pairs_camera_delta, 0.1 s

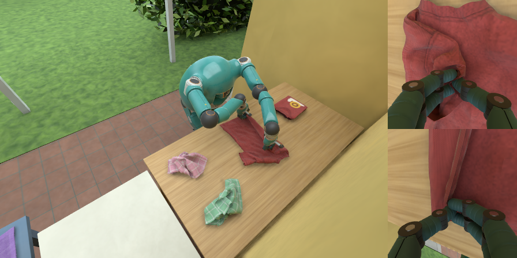R 365 -96 1311, 37 37 86, -73 69 2, 0, tips 0 -3 145, 12 2 145, -12 5 146. L 468 110 1134, 28 48 83, -77 63 -11, 0, tips 0 8 145, 12 -2 146, -12 -2 147. Base. Camera 1763, 2 -65 -76

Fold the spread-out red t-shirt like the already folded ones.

R: position x=-6 y=+3 z=-1 thumb thumb_x=+0 thumb_y=+29 thumb_z=-20 index index_x=+0 index_y=-20 index_z=-12 middle middle_x=+0 middle_y=-25 middle_z=-14 | L: position x=+4 y=+0 z=+3 rotation rx=+0.0 ry=-0.1 rz=+0.0 thumb thumb_x=+0 thumb_y=-30 thumb_z=-19 index index_x=+0 index_y=+24 index_z=-15 middle middle_x=+0 middle_y=+26 middle_z=-16
